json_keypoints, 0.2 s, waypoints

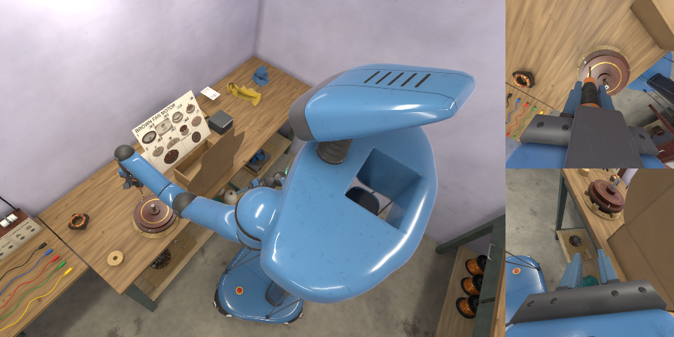R 320 -88 128, 55 63 -55, 81 -26 52, 30. L 689 212 247, 2 0 -100, -87 -49 -2, 30. Base. Camera -8 502 1380, 25 -51 -83, -80 -58 11
{"right": {"points": [253.0, -163.6, 193.5, 299.2, -81.9, 114.6, 339.9, -95.0, 140.9]}, "left": {"points": [686.7, 211.9, 367.5, 667.1, 199.3, 247.1, 711.0, 224.0, 247.9]}, "base": [0.0, 0.0, 0.000]}

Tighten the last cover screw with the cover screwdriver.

{"right": {"points": [252.9, -163.7, 193.4, 299.1, -82.0, 114.5, 339.8, -95.1, 140.8]}, "left": {"points": [673.0, 203.5, 375.1, 669.0, 195.2, 255.1, 680.5, 211.6, 255.2]}}
